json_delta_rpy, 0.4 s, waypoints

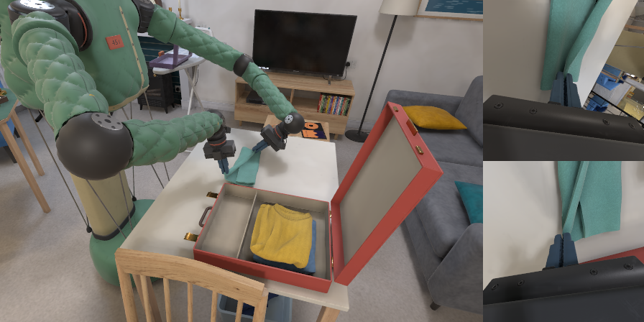R 580 -114 43, 21 3 -98, 97 8 21, 3. L 663 91 30, -71 -7 -70, -69 -6 72, 3. Base. Camera 815 -924 668, -17 81 -57, 97 23 3

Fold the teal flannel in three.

{"right": {"position": {"x": 4.2, "y": -1.1, "z": -0.9}, "rotation": {"roll": -1.4, "pitch": 5.0, "yaw": 0.0}}, "left": {"position": {"x": 1.1, "y": 2.2, "z": 0.3}, "rotation": {"roll": 0.0, "pitch": -0.2, "yaw": 0.0}, "grip": 0.03}, "base": {"forward": -0.2, "left": -0.1, "turn_left": 0.0}}
